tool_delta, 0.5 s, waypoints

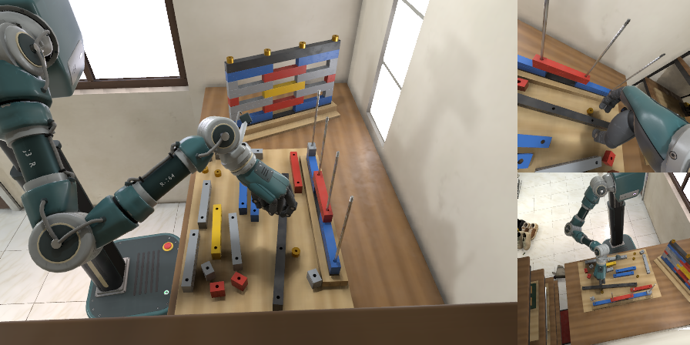R 18 584 489, 0 100 0, 95 0 -32, 42, tips 15 18 124, 23 76 125, 6 76 125, -10 41 66, -21 39 59. Base. Camera 743, -1 70 72, 100 2 0

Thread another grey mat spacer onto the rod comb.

R403518500501500543501t500500500i501500500m500500500r500500500l500500500 B500500500
